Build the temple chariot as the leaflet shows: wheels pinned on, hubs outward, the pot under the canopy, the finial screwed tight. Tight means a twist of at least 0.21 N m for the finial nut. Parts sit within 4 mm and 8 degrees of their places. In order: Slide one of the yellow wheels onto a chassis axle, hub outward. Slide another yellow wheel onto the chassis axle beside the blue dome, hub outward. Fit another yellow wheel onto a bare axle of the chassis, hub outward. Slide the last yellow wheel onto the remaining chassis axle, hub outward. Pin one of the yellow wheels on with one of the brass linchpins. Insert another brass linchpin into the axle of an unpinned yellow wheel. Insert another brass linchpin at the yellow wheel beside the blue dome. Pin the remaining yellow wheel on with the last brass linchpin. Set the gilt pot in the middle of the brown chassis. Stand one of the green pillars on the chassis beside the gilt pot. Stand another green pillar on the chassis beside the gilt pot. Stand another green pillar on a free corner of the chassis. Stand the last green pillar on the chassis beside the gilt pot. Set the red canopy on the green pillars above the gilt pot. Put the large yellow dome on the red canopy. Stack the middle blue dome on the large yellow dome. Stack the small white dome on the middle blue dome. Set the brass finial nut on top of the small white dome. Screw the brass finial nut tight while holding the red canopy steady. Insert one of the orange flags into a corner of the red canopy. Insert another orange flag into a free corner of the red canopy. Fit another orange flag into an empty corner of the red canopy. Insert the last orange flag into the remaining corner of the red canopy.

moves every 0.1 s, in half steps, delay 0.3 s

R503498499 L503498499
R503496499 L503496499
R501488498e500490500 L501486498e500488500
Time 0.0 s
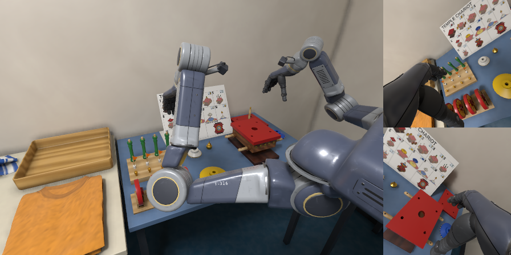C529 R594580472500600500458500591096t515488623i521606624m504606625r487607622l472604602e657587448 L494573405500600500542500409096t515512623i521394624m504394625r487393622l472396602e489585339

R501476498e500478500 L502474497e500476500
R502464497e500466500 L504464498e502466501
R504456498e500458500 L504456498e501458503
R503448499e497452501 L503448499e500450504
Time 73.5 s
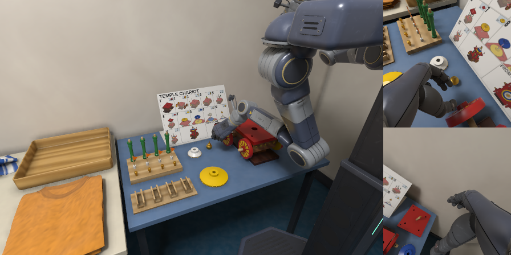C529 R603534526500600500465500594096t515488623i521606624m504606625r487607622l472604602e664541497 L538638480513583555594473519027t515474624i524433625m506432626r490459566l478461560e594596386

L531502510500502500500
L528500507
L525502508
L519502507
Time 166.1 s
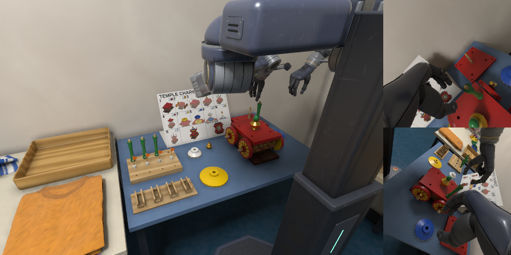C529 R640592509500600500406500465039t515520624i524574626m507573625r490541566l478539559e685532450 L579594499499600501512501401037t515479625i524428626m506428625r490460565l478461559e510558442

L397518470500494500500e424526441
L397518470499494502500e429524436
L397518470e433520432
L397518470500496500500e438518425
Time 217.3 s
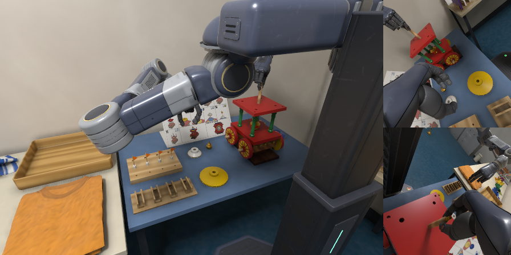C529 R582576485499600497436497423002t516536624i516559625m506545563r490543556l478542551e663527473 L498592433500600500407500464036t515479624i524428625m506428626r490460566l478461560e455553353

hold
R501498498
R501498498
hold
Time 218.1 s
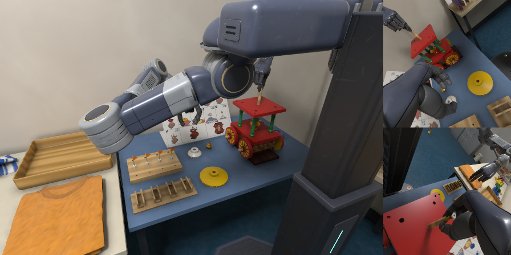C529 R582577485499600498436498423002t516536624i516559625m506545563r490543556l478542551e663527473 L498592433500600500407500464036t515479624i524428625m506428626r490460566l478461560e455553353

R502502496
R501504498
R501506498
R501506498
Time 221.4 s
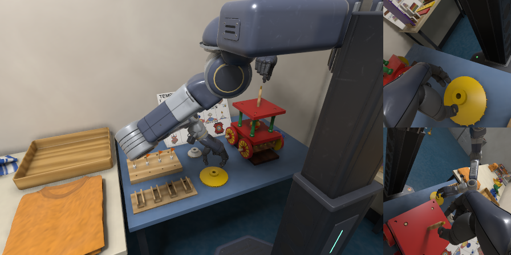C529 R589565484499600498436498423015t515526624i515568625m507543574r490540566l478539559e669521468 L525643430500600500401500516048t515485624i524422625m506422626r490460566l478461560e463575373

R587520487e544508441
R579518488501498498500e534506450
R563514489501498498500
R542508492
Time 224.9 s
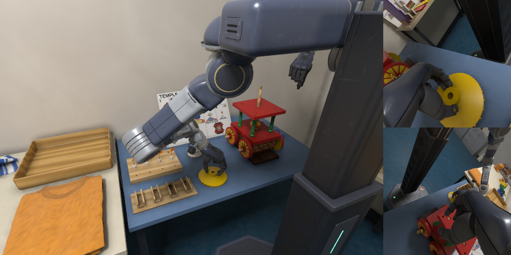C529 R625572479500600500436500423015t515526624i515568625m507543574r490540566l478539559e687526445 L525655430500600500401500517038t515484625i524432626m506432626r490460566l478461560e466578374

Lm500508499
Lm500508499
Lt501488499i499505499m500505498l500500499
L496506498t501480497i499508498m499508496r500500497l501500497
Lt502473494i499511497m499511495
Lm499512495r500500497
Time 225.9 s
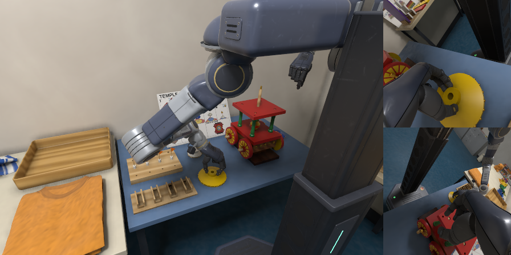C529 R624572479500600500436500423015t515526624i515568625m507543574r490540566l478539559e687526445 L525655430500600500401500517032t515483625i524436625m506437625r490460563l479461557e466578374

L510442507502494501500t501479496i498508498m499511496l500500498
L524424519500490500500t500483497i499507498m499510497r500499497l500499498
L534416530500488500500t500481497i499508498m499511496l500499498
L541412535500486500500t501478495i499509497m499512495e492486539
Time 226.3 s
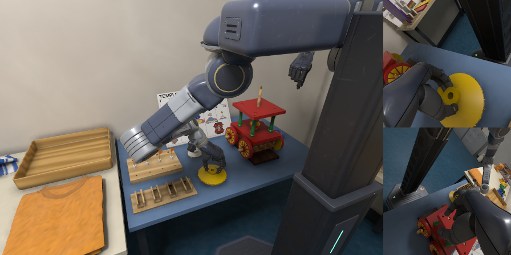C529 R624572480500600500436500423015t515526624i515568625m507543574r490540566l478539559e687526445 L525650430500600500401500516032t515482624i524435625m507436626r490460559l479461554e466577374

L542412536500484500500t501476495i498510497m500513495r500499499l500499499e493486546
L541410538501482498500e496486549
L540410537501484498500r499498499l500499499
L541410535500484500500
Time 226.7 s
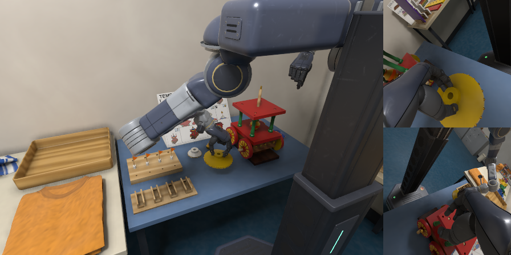C529 R624572479500600500436500423015t515526624i515568625m507543574r490540566l478539559e687525445 L533631437499600500400499506032t515483625i524436625m506436626r490459557l479460552e463575379

L541410535500484500500
L542410536501484498500e503468571
L542410536501482498500
L541410538500482500500
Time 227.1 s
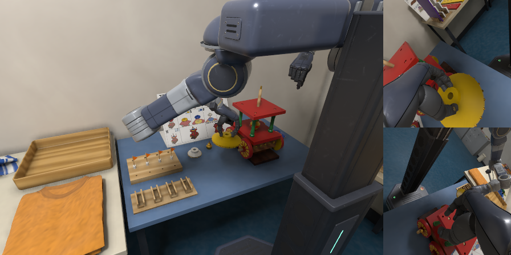C529 R624572479500600500437500423015t515526624i515568625m507543574r490540566l478539559e687525445 L542612446499600500400499493032t515483625i524436625m507436626r490458556l478458551e463571391

L541412538500484500500
L543414539500482500500e521448575
L547416541501480498500e527442573
L548418543501480498500e533440569
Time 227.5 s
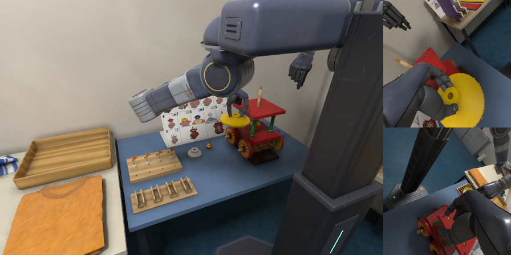C529 R624572479500600500437500423015t515526624i515568625m507543574r490540566l478539559e687525445 L550594454500600500402500482032t515483625i524436625m507436626r490458556l478458551e465563407

R499498497 L550420544500480500500e540438569
L551420547502480501500e545440562
L553428551503478499500e552442557
L560440556501476498500e557442552
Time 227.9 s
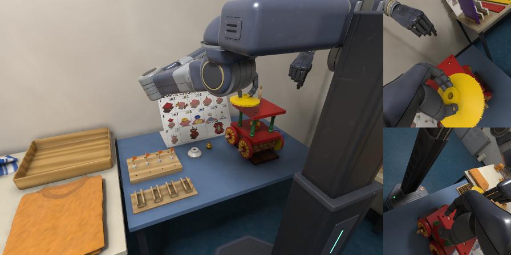C529 R625572479500600500437500423015t515526624i515568625m507543574r490540566l478539559e687525445 L562574465500600499406500467032t515483625i524436625m507436626r490458556l478458551e471551424

L561464557501476498500
L559492553502476501500
L541518538502482501500
L518534518
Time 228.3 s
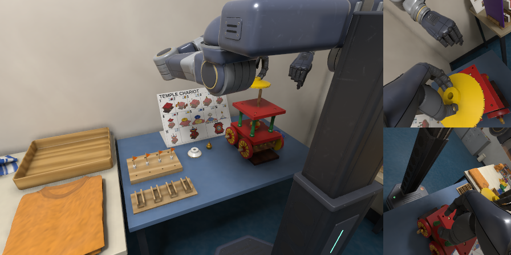C529 R625572480500600500436500423015t515526624i515568625m507543574r490540566l478539559e687526445 L575559477500600499413500451032t515483625i524436625m507436626r490458556l478458551e482537437

L501532503503498499500
L497516496
hold
L500500496500500500500
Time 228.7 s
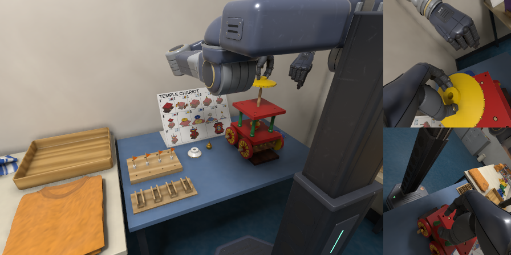C529 R625572480500600500436500423015t515526624i515568625m507543574r490540566l478539559e687526445 L583564485499600500418499442032t515483625i524436625m507436626r490458556l478458551e492535442

hold
hold
L497498496
L495498496
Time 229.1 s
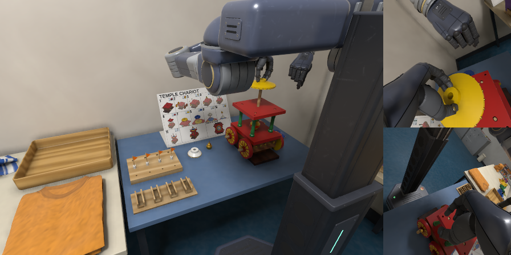C529 R625572479500600500437500423015t515526624i515568625m507543574r490540566l478539559e687526445 L583565485500600500419500442032t515483625i524436625m507436626r490458556l478458551e492537442

hold
hold
hold
L504500502503500499500
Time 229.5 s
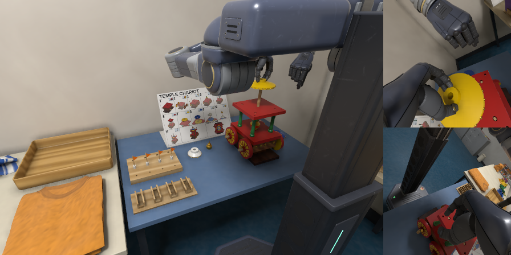C529 R625572480500600500436500423015t515526624i515568625m507543574r490540566l478539559e687526445 L582565484500600500419500442032t515483625i524436625m507436626r490458556l478458551e491537442

L507504504505500498500
L504514500504500497500
L501522498
L497524496e497512496
L497522496e497510496
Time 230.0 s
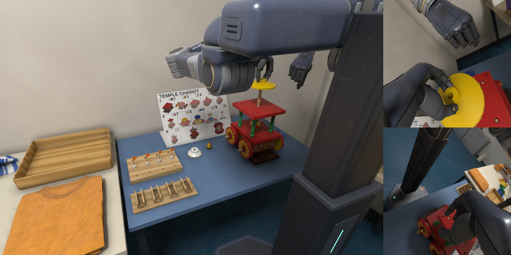C529 R625572480500600500436500423015t515526624i515568625m507543574r490540566l478539559e687526445 L583566485500600502419501442032t515483625i524436625m507436626r490458556l478458551e492537442

L499512497e495502497
L499504497e498500499
hold
hold
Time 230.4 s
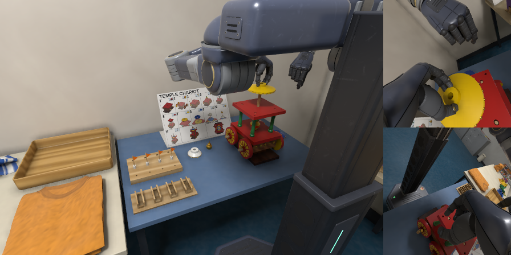C529 R625572480500600500436500423015t515526624i515568625m507543574r490540566l478539559e687525445 L583571485501600502419502442032t515483625i524436625m507436626r490458556l478458551e491540441

L497520496
L497546496
L499560497
L499562497
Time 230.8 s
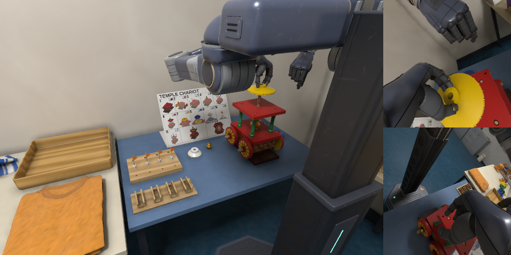C529 R625572480500600500436500423015t515526624i515568625m507543574r490540566l478539559e687525445 L584572485501600502419502442032t515483625i524436625m507436626r490458556l478458551e491540441

L497554496e497526492
L497542496e496516494
L499530497
L499522497
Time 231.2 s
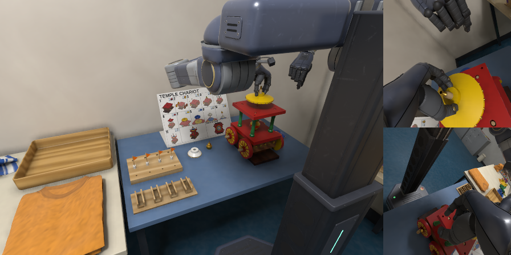C529 R625572480500600500436500423015t515526624i515568625m507543574r490540566l478539559e687525445 L583584485501600502419502442032t515483625i524436625m507436626r490458556l478458551e491548439

hold
L499502497
hold
hold
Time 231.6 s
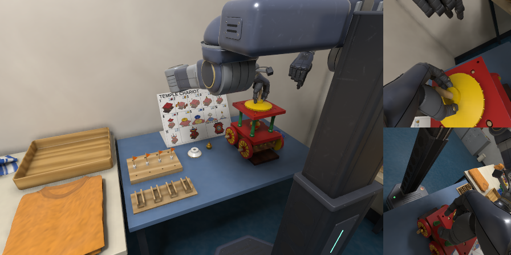C529 R625572480500600500436500423015t515526624i515568625m507543574r490540566l478539559e687525445 L583592485501600502419502442032t515483625i524436625m507437626r490458556l478458551e490551438

hold
Rt500496501i500505501m499500504 Lt500476495r500499500
Rt499485502i501516502m499504521
Rt500472501i504529501m498527543
Rt500468498i508531498m499551545
Rt501476496i506521496m500552527
Rt500487497i505510497m502538507
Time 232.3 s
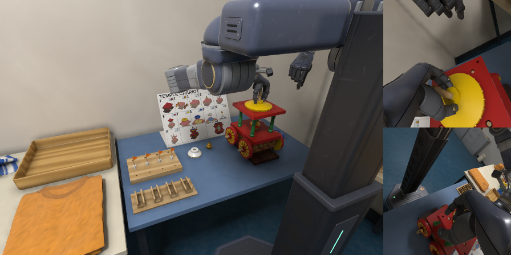C529 R625572479500600500436500423022t515521626i515574627m506543581r490540566l478539559e687525445 L583592485501600503419503442032t515483625i524436625m507437626r490457556l478458551e490551438

Rm502519500
hold
hold
L499498497500500500500
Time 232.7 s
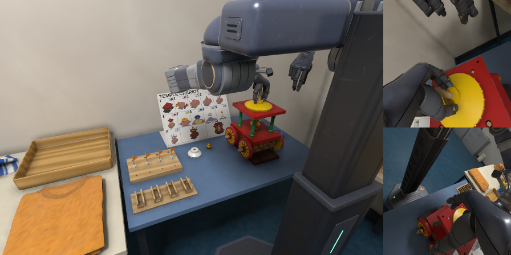C529 R625572479500600500436500423096t515489623i522602625m505598625r490540566l478539559e687525445 L584592485501600503419503442032t515483625i524436625m507437626r490457556l478458551e490551438

hold
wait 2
R500520509500508500500t500503501i500499500m500496500 Lt500481496i499508498m499510496
R503546521500516500500t500512502i500490500m500488500 Lt500493499i500503499m500504499
R502570532500522500500e497532505 Lt500501500i500499500m500499500
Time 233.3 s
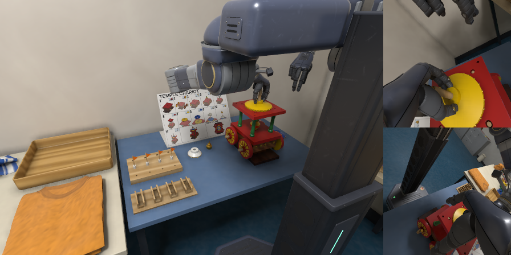C529 R625572480500600500436500423096t515487623i524602625m506607625r490540566l478539559e687525445 L584592486501600503419503442032t515483625i524436625m507437626r490457556l478458551e490551438

R502582541501526498500t500513501m500488500e493538510 Lt500502500i500498500m500498500
R504588546503528499500t500509499i500492499m500488500e490548511 Lt500503500i499496500m500497500
R502590546502530501500t500508500i500489500m500488500e489548508 Lt500503500i500496500m500496500
R503590544502530501500t500509500i500489500m500488500e486550511 Lt500509499i500487500m500484499r500500503l500501501
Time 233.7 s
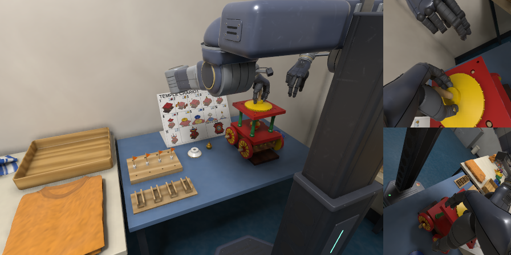C529 R625584486500600499427500432081t515499625i523592626m506595625r490540566l478539559e687530446 L584592485502600503419503442035t515485625i524435625m507436626r490457556l478458551e490551438

R505590545503530499500t500509500i500495500m500495500e486544511 Lt500505500i500487500r500502506l501502505
R505590545503530499500t500499500i500500499m500499500 Lt500501500r500501504l500501504
R502588546502530501500t500503499i500497499m500497499 Lt500496500r500502505l500500505
R502590546502530501500t500501500i500498500m500498500e473550514 Lr500501504l500501504
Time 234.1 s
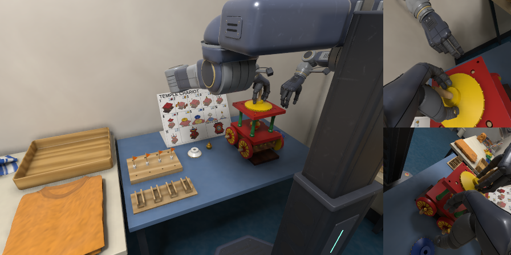C529 R626604496500600499413500450057t515510625i523581626m506581626r490540566l478539559e685541448 L584592486501600503419503442050t515491624i524426625m507425626r490457557l478459551e490551438

R503590544501528498500t500504500e469544518 Lr500502503l501501504
R504586542501528498500t500504500i500498501m500498500e466544519 Lr500500502
R503580539503526499500t501511499i500494500m500495499r500500498l501500498e465542516 Lr500500502
R502562532503520499500t500501500i501500500m500501500r500500501l501500500e470530516
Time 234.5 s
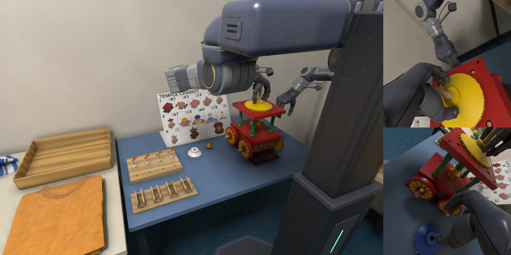C529 R627625507500600499404499471051t515513624i523579625m506578625r490540566l478539559e680552450 L584591486501600503419503442055t515488624i524419625m507418625r490459564l478461558e490551438

R501542521502514501500i500502500m500502500r500500501l500500501 L499496497
R500520509502508501500i500503500 L497482496
L498462495
L500438496
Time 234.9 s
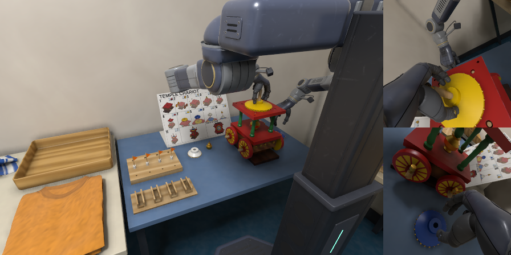C529 R628641515500600499401500488043t515519624i524576625m506577625r490540565l479539559e673560454 L584592486501600503419503442055t515488624i524419625m507418625r490460566l479461559e490551438

L499420497
L495414496e503452512
L488416492e494448508
L457432483
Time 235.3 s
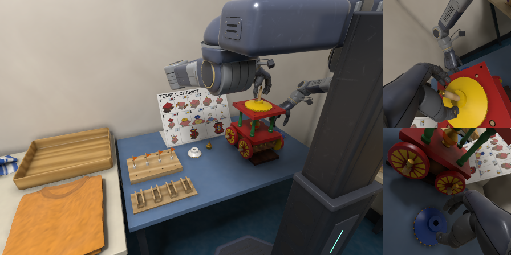C529 R628643516500600500400500490048t515515625i524578625m506578625r490540566l478539560e672562454 L583582485501600503419503442054t515488624i524419625m507418625r490460566l479461559e490548439

L425454472
L406480465
L399500462497500501500e427516444
L396508462e426522433
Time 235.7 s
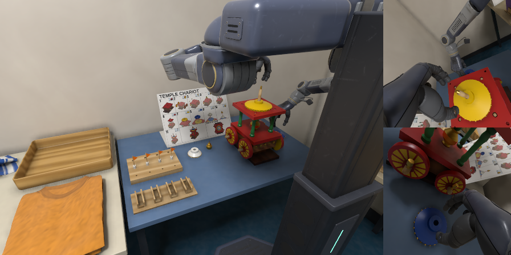C529 R628643516500600500400500490048t515515625i524578625m506578625r490540566l478539560e672562454 L577565483501600503419503442054t515488624i524419625m507418625r490460566l479461559e487538440

L398510463e433526427
L399512462e440528422
L399512462e446528418
L398512463497500501500e453526415
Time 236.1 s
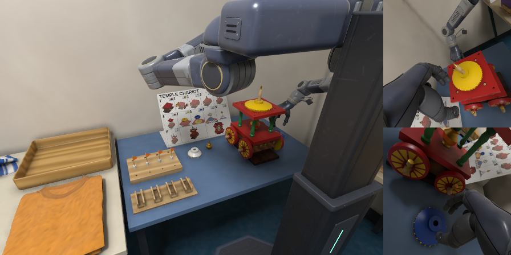C529 R628643516500600500400500490048t515515625i524578625m506578625r490540566l478539560e672562454 L555565476501600502419502442054t515488624i524419625m507418625r490460566l479461559e471542427

L398512463
L399510462
L399510462
L398510463e485518421
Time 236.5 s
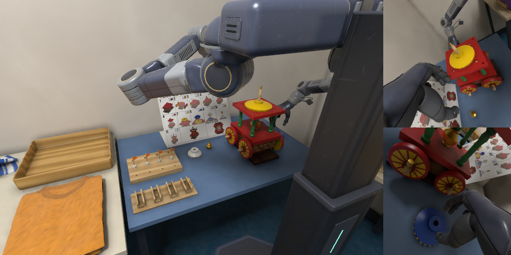C529 R628643516500600500400500490048t515515625i524578625m506578625r490540566l478539560e672562454 L533568468501600502419502442054t515488624i524419625m507418625r490460566l479461559e459548409

L399510464497500501500e488510425
L401510465
L408510466
L427508471499500502500
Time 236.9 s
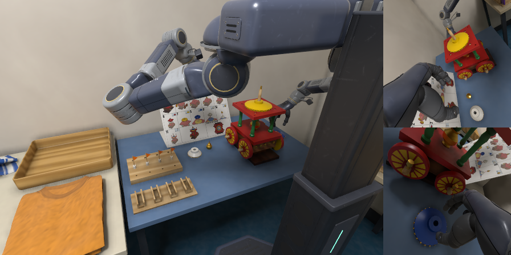C529 R628643516500600500400500490048t515515625i524578625m506578625r490540566l478539560e672562454 L510570460501600501419502442054t515488624i524419625m507418625r490460566l479461559e454554389

L452504481
L476502490
hold
hold
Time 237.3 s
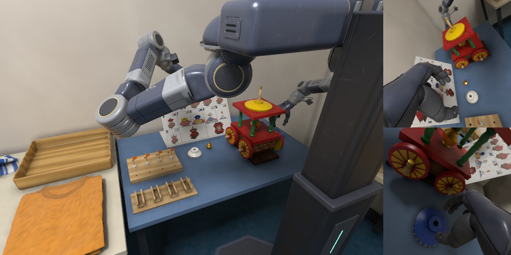C529 R628643516500600500400500490048t515515625i524578625m506578625r490540566l478539560e672562454 L492572454501600501419501442054t515488624i524419625m507418625r490460566l479461559e453557376

L501498498499500502500
hold
R501502498
R498518499
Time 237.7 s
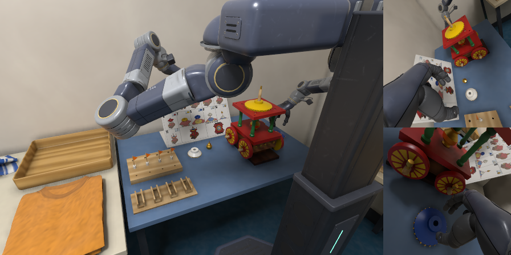C529 R628643516500600500400500490048t515515625i524578625m506578625r490540566l478539560e672562454 L490572453500600500419500442054t515488624i524419625m507418625r490460566l479461559e453558374

R496534498
R498540499
R501540498
R501534498
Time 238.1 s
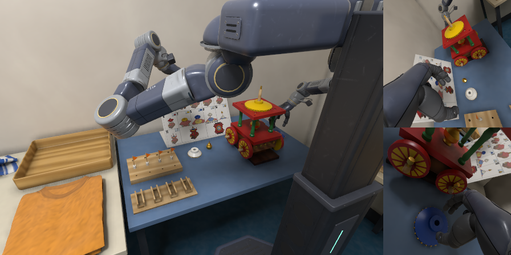C529 R628646516500600500400500490048t515515625i524578625m506578625r490540566l478539560e671563455 L490572453500600500419500442054t515488624i524419625m507418625r490460566l479461559e453557374

R499526497
R501514498
R501504498
hold
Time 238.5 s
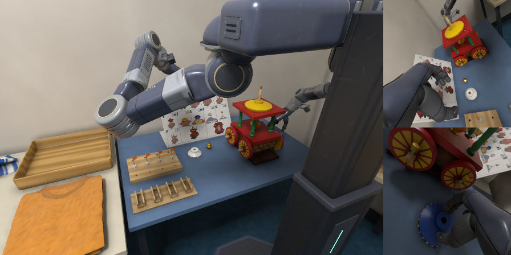C529 R628653516500600500400500490048t515515625i524578625m506578625r490540566l478539560e666567456 L490572453500600500419500442054t515488624i524419625m507418625r490460566l479461559e453557375

hold
Rt500506500i500495500m500495500
hold
Rt500506500i500495500
Rt500505500i500495500m500495500
Rt500500499i500494500
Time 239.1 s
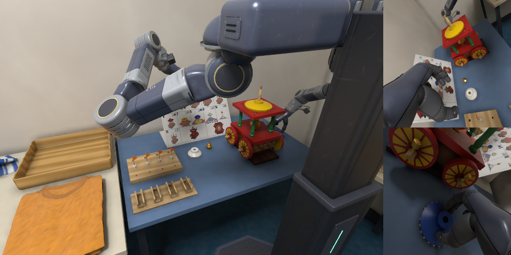C529 R628655516500600500400500490047t515516625i524577625m506578625r490540566l478539560e665568456 L490572453500600500419500442054t515488624i524419625m507418625r490460566l479461559e453557375

Rm500495500
Ri500493500m500495500
Ri500493500m500495500
Rt500501500i500493499m500495500
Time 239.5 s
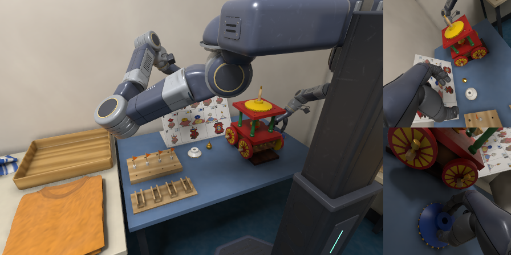C529 R628655516500600500400500490039t515519625i524572626m506573625r490540566l478539560e665568456 L490572453500600500419500442054t515488624i524419625m507418625r490460566l479461559e453557375

Rt500501500i499491499m500495500
Rm500494500
Ri499493499
Rt500503500i499492499m500494499
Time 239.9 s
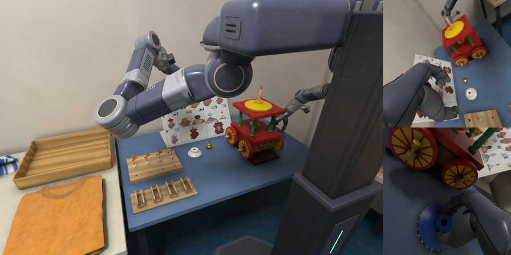C529 R628655516499600500400499490037t515516624i525568626m506568626r490540566l478539560e665568456 L490572453500600500419500442054t515488624i524419625m507418625r490460566l479461559e453557375

Rt501503500i500498499m500494499
Rm500494499
Rm500494500
Rt500504500
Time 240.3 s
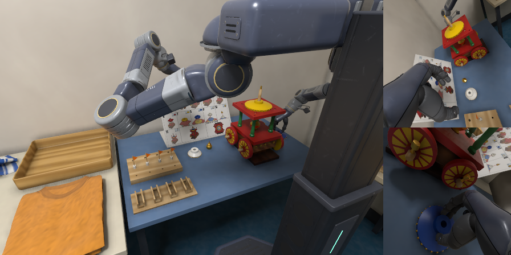C529 R627655516499600500400499490036t514513624i524563626m506564626r490540566l478539560e665568456 L490572453500600500419500442054t515488624i524419625m507418625r490460566l479461559e453557375

Rm500494499
Rm500493499
Rm500492499
hold
Rm499492499
Rm499491498
Rm499491498
Rt500505500m500490498
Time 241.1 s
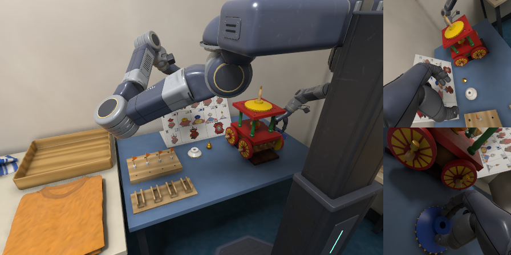C529 R627654516499600500400499490037t515510625i524563625m507561627r490540566l478539560e665568456 L490572453500600500419500442054t515488624i524419625m507418625r490460566l479461559e453557375

Rt500510499i499498500m499493497r500500499l501500499
Rt501519498i499495499m499491495r500500497l501500498
Rt501527496i498492497m499488493l501500497
Rt501527496m499487494r500500497
Ri499493498r500500497l501500497
R502492496r500500497
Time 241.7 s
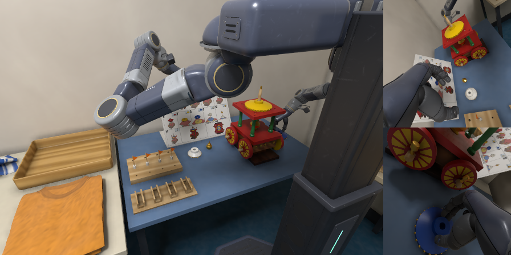C529 R627654516499600500400499490035t515510625i523561625m506559627r490540565l479539559e665568456 L490572453500600500419500442054t515488624i524419625m507418625r490460566l479461559e453557375

R501470498r500500497l500500498e520480496
R495442496501500498500t501524496i499492497r500500497l500500498e534468494
R492418489501498498500e538460490 Le496494498
R486404484500494500500t501523496m499486494r500501497l500501498e537456489
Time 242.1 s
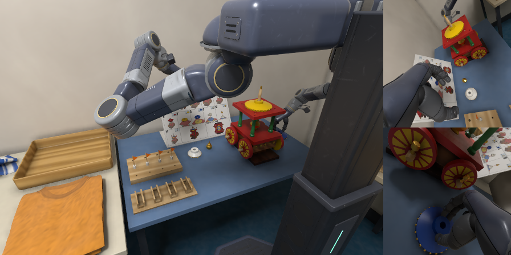C529 R628654516500600500400500490033t515513625i523561625m506559626r490540561l479539555e666568456 L490572453500600500419500442054t515488624i524419625m507418625r490460566l479461559e453557375

R479398483500492500500e531452495
R477398484500494500500e528452498
R477398482499494502500r499501499l500501499e522452500
R477396482499492502500e519448503
